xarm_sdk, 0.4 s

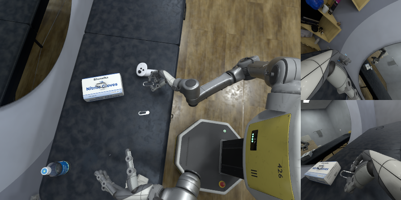R 526 -301 796, 76 31 -58, 38 -93 0, 9, tips 16 31 123, 18 66 123, 7 47 73, -11 45 65. L 576 98 1111, 65 -74 -19, -67 -67 34, 104, tips 9 10 133, 25 -112 135, 7 -113 135, -11 -113 131. Camera 464 40 1724, 5 -26 -96, -99 -15 -1
right.set_servo_cartesian([525.7, -301.0, 796.0, 179.8, -54.8, 22.2])
right.set_gripper_position(72)
right.move_thumb(16.5, 31.3, 122.6)
right.move_index(18.4, 65.7, 123.3)
right.move_middle(7.0, 47.0, 73.0)
right.move_ring(-10.9, 44.8, 65.0)
left.set_servo_cartesian([576.3, 97.5, 1110.7, 118.9, -67.3, 14.1])
left.set_gripper_position(850)
left.move_thumb(8.8, 9.9, 133.1)
left.move_index(24.9, -112.5, 134.8)
left.move_middle(6.5, -112.5, 135.3)
left.move_ring(-11.4, -113.2, 131.3)

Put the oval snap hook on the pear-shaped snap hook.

right.set_servo_cartesian([622.2, -287.6, 811.8, 179.7, -55.3, 40.3])
right.set_gripper_position(0)
right.move_thumb(16.5, 35.8, 120.6)
right.move_index(18.8, 62.6, 122.4)
right.move_middle(7.0, 48.0, 72.0)
right.move_ring(-10.9, 44.8, 64.0)
left.set_servo_cartesian([576.7, 97.1, 1110.3, 118.8, -67.4, 14.2])
